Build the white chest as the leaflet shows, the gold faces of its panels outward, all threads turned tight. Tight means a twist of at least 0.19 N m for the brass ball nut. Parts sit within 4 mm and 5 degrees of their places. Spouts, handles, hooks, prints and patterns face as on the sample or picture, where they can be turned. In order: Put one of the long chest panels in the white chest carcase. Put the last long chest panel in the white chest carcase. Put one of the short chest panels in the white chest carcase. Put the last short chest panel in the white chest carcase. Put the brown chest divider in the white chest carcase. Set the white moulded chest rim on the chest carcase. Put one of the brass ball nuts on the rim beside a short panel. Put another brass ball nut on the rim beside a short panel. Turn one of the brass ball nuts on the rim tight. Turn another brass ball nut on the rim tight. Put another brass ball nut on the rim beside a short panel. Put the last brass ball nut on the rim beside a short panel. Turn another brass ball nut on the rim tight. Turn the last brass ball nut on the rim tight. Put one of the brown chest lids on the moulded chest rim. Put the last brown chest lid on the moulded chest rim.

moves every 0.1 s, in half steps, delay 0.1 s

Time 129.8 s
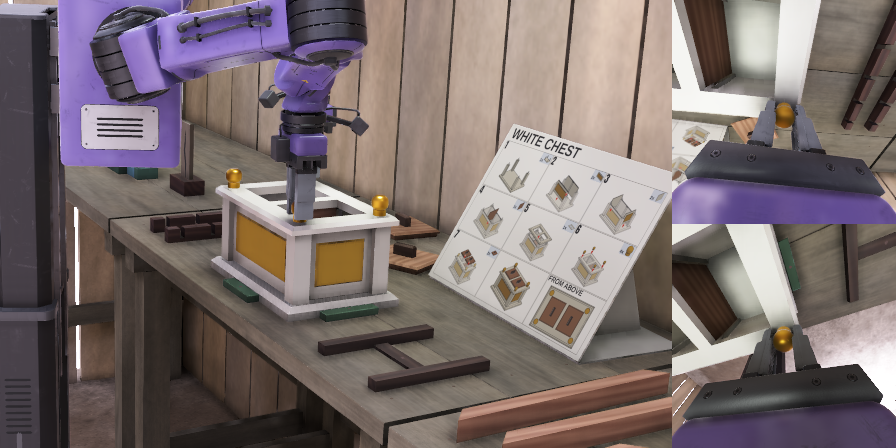C515 R490608668500600500525500403026e498526589 L491608740500600500469500595026e451492782

R502500499500658500500e492456517 L502500499500656500500e494564567
R502500499500658500500 L502500499500656500500
R502500499500656500500e489456521 L502500499500656500500e495560553
R502500499500656500500 L502500499500656500500
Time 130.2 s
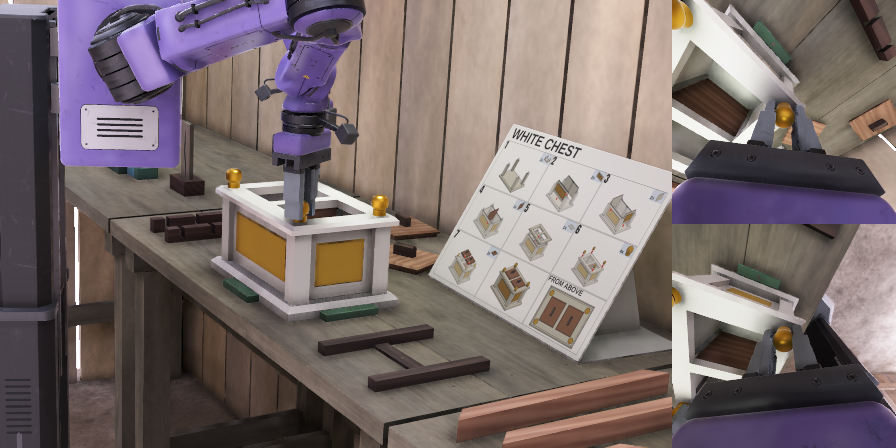C515 R490608668500600500441500419026e496518592 L491608740500600500552500585026e450502793

R502500499500656500500e487452524 L502500499500656500500e496554540
R501500497499656498500 L500500500500654500500
R501500497499658498500e481448530 L500500500500654500500e496550531
R501500497500658500500 L500500500500656500500
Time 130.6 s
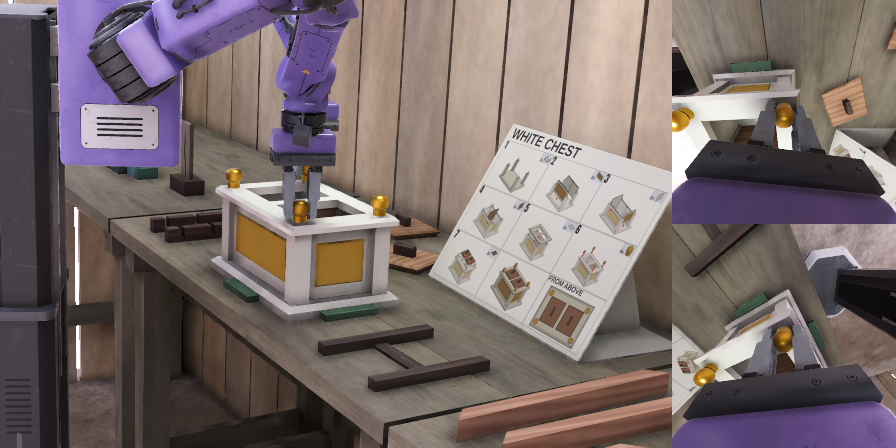C515 R490608668500600500400500492026e494510596 L491608740500600500599500516026e449511799

R501500497500658500500e476446538 L500500500500656500500e493544523
R499500498500656500500 L500500500500656500500
R499500498500656500500e468442548 L500500500500656500500e499538517
R499500498500656500500 L500500500500656500500
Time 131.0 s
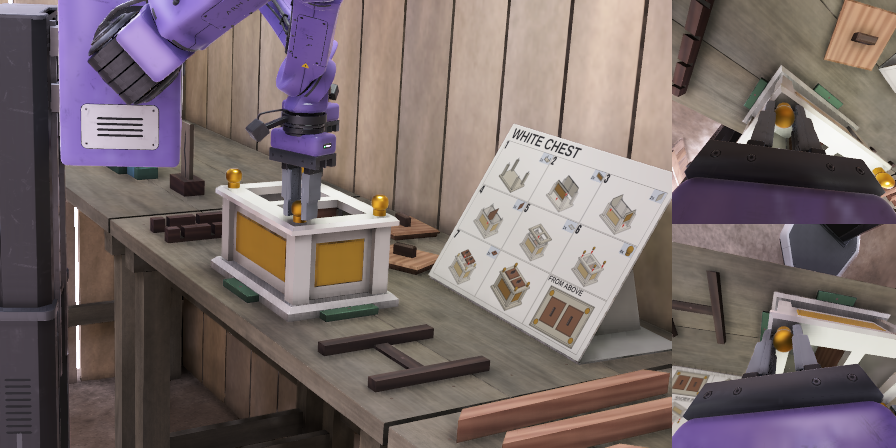C515 R490608668500600500430500572026e490501602 L491608740500600500576500435026e448518803

R499500498500656500500e460444557 L500500500500656500500
R499500498500656500500 L500500500500656500500
R499500498500658500500e453448564 L500500500500656500500e497532511
R499500498500658500500 L500500500500656500500
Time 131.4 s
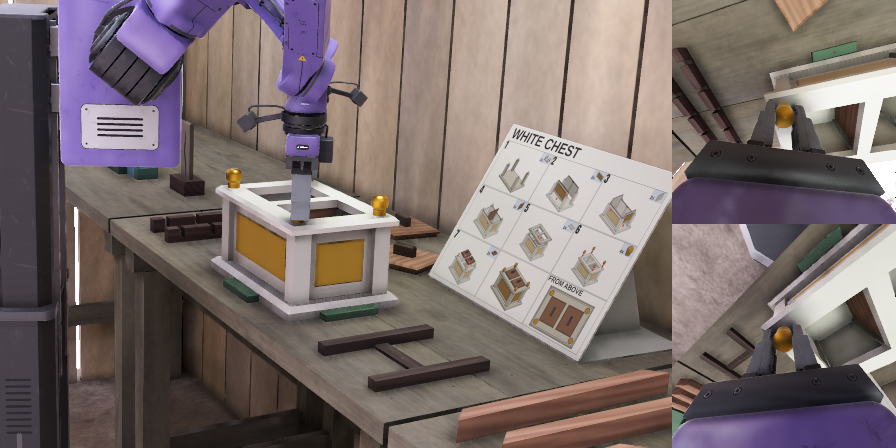C515 R490608668500600500510500600026e484492611 L491608740500600500499500400026e448523805

R499500498500656500500e447456570 L500500500500656500500
R499500498500656500500 L500500500500656500500
R500500500498644501500e449470566 L500500500500644500500
R500500500497620499500 L500500500500620500500
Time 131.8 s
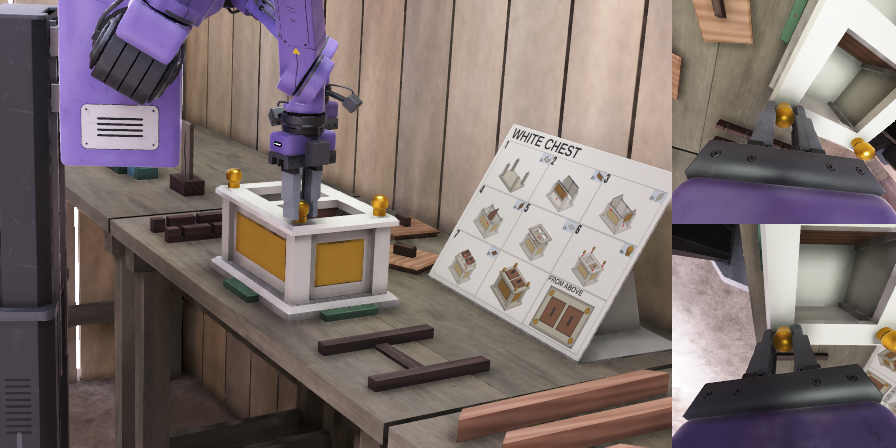C515 R490608668500600501583500556026e476484621 L491608740500600500423500436026e448527807

R500500500497584499500 L500500500500586500500
R500500500498548501500
L500500500500522500500
hold
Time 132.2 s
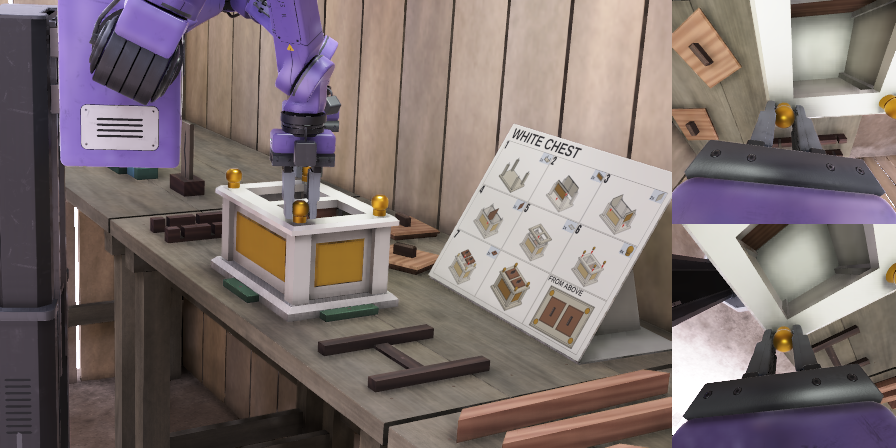C515 R490608668500600500599500513026e470482629 L491608740500600500403500477026e448529807

hold
R500500500500500500500
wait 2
R500500500500500500511 L500500500500500500511
hold
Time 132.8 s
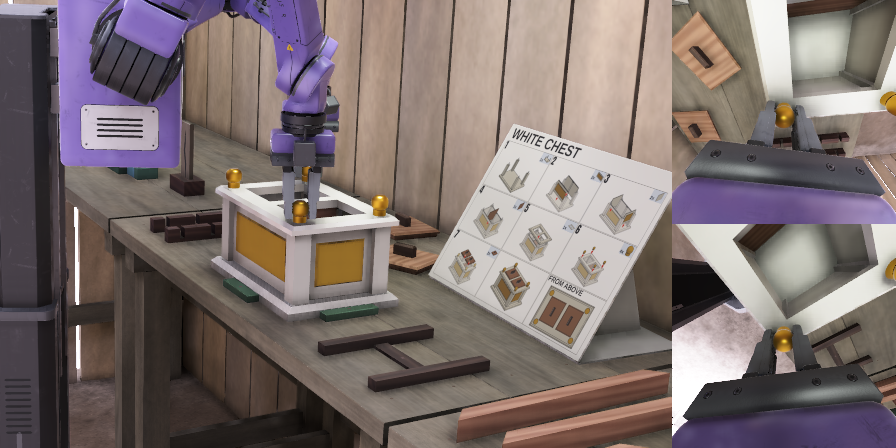C515 R490608668500600500599500512026e469481630 L491608740500600500402500479026e447529807

hold
hold
R500500500500494500500 L500500500500494500500
R500500500500466500500 L500500500500466500500
R500500500500430500500 L500500500500430500500e500496500
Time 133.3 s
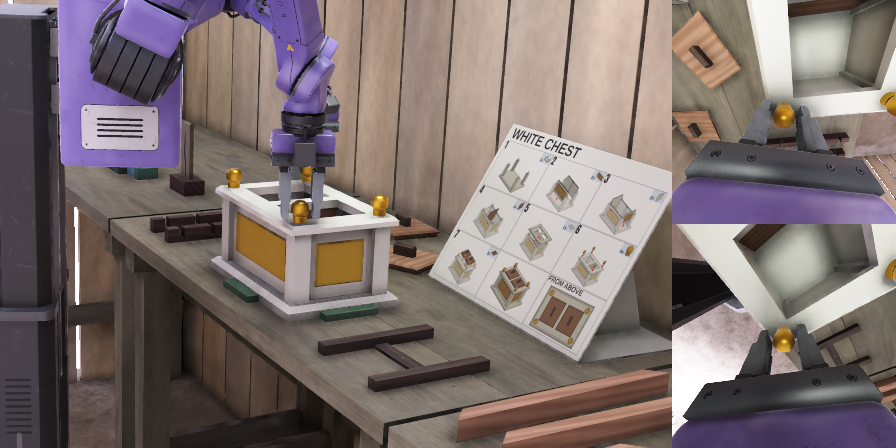C515 R490608668500600500599500513037e469481630 L491608740500600500403500477037e447529807

R500500500500392500500 L500500500500392500500
R499500498500366500500e546526441 L500500500500368500500
R499500498500352500500 L502500499500354500500
R501500497500348500500e556542426 L499498498500348500500
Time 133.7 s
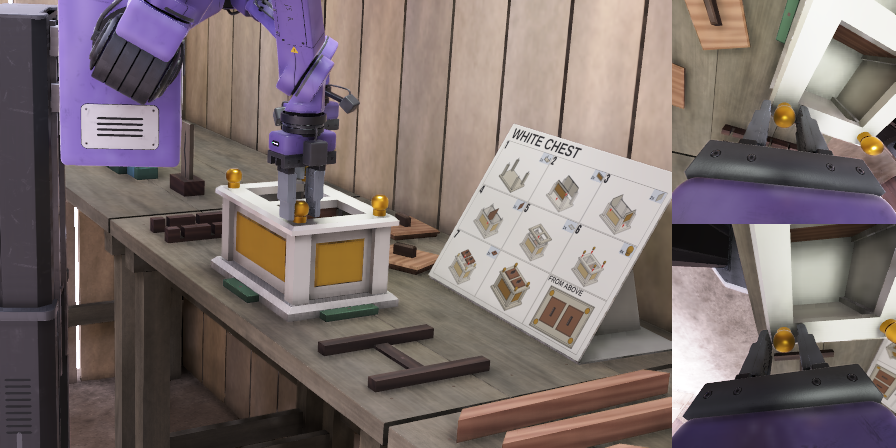C515 R490608668500600500575500566037e474483624 L491608740500600500431500428037e447528807

R502500499500346500500e556548426 L499498498502344499500
R503500501500344500500 L500498500502344499500
R501500502500344500500e548558433 L500500500500344500500e503474489
R500500500500344500500 L500500500500344500500
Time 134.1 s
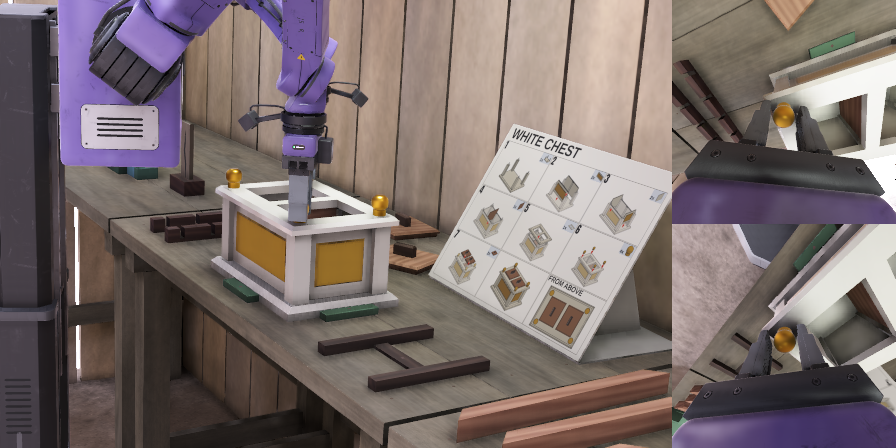C515 R490608668500600500499500600037e483490612 L491608740500600500510500400037e448523806

R500500500500344500500e539562441 L500500500500344500500e504472488
R500500500500344500500 L500500500500344500500
R500500500500344500500e532560452 L500500500500344500500
R502500499500344500500 L500500500500344500500
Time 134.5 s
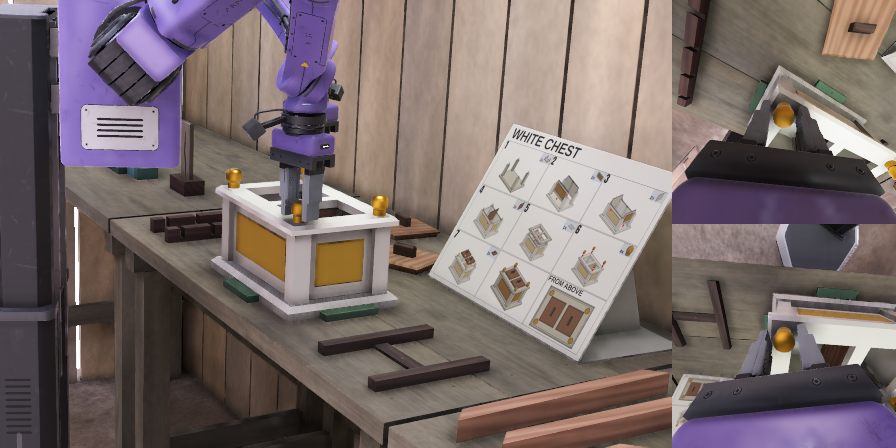C515 R490608668500600500423500563037e490500603 L491608740500600500582500443037e448518804

R500500500500344500500e524558459 L500500500500344500500e505460478
R500500500500344500500 L500500500500344500500
R500500500502344499500e520556467 L500500500500344500500e507458472
R500500500502344499500 L500498500500344500500
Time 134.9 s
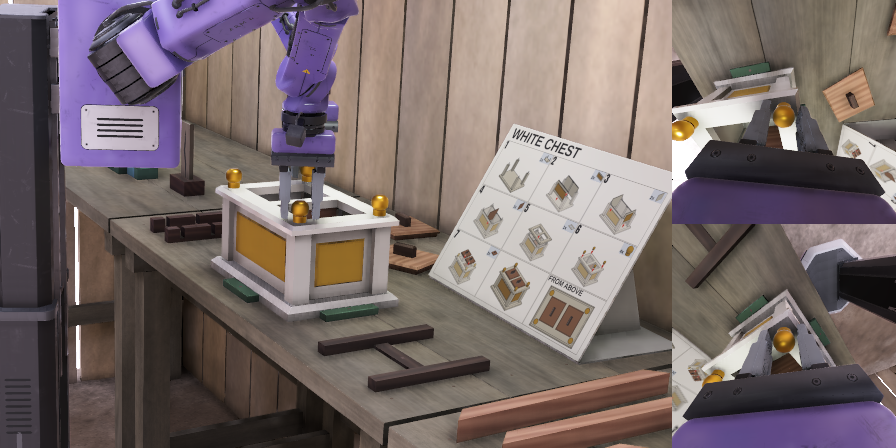C515 R490608668500600500402500482037e494509597 L491608740501600500597499526037e449512800

R500500500500344500500e514554473 L500498500500344500500e506450464
R500500500499344498500 L500500500500344500500
R500500500500344500500e510552478 L498500501498344501500e504446453
R500500500500344500500 L500500500500344500500e504444446
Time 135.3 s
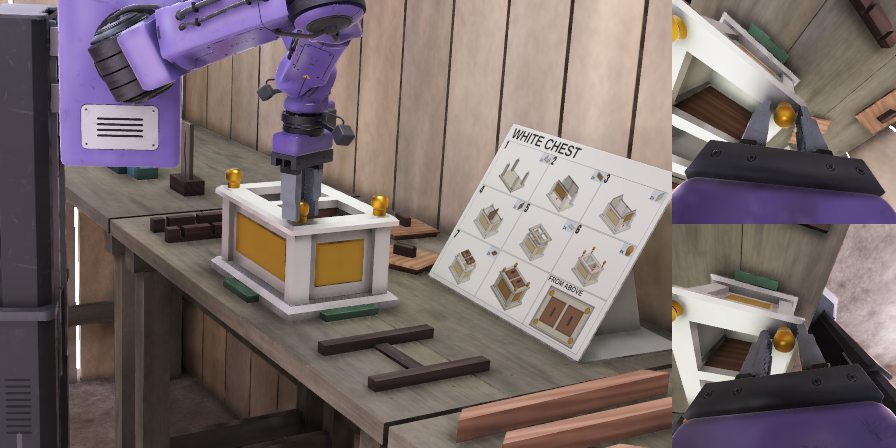C515 R490608668500600500451500413037e496518592 L491608740500600500542500591037e450504794

R499500498500344500500 L500498500500344500500
R500500500500344500500e506546482 L500500500500344500500e503444432
R500500500500342500500 L500500500500344500500
R500500500500342500500 L500500500500344500500e504448422
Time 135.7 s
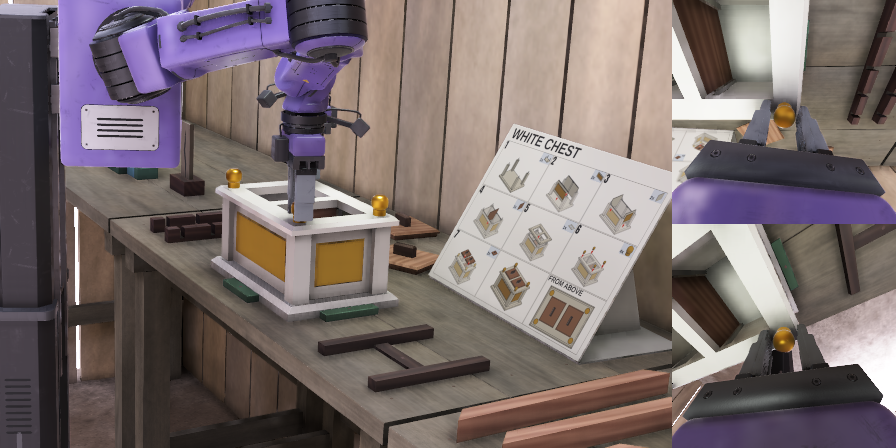C515 R490608668500600500535500406037e498525589 L491608740500600500458500591037e451494784

R500500500500342500500e504546488 L501498502500344500500
R500500500500344500500 L501498502499344498500
R500500500500344500500 L500500500500346500500e500460413
R499500498500348500500 L500500500500350500500
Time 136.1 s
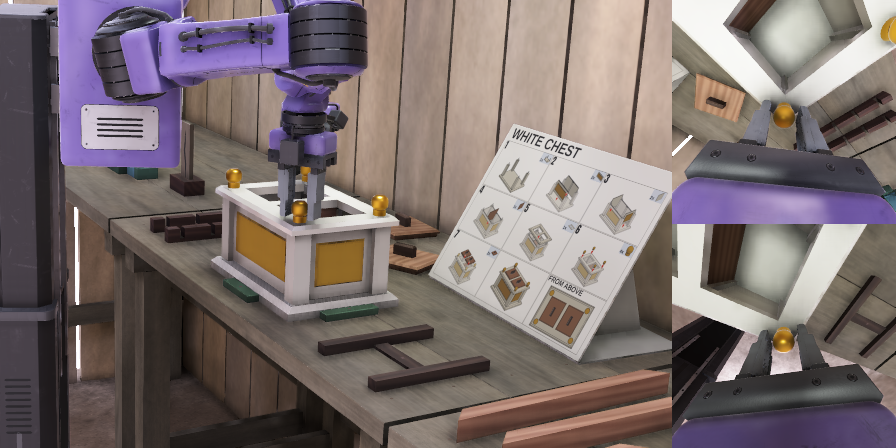C515 R490608668500600500594500467037e498532587 L491608740500600500404500526037e452486771

R499500498500368500500 L500500500500370500500
R500500500500394500480e500528493 L501500502502396499480
R500500500500434500500 L501500502500434500500
R500500500500466500500 L500500500
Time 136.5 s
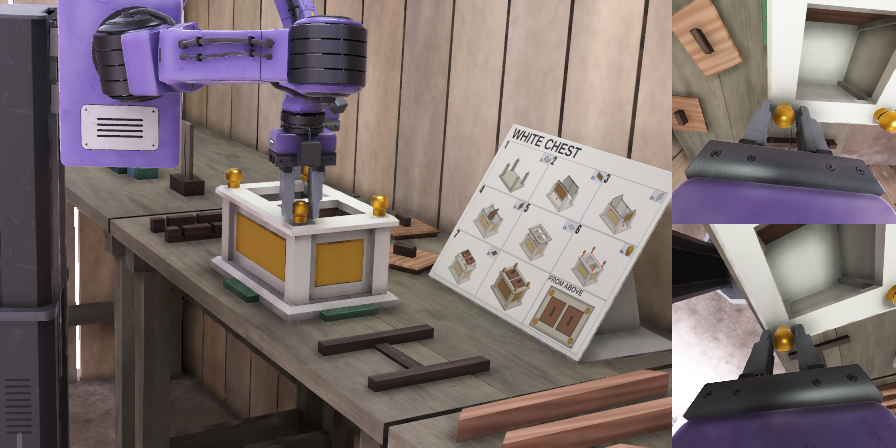C515 R490608668500600500593500537027e498537586 L491608740500600500410500457027e452481758

hold
R500500500500502500500 L500500500500504500500
R500500500500532500500 L500500500500532500500
R500500500500568500500 L500500500500568500500
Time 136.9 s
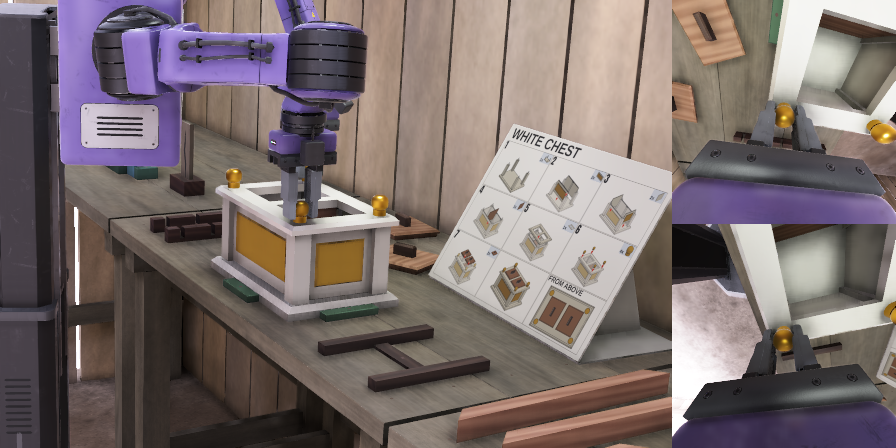C515 R490608668500600500590500544027e498539585 L491608740500600500413500450026e452480755

R500502500500604500500e499476506 L500500500500604500500e498518558
R500502500500630500500 L500500500500630500500
R500502500500644500500e498468508 L500500500500642500500e497532586
R500502500500650500500 L500500500500648500500
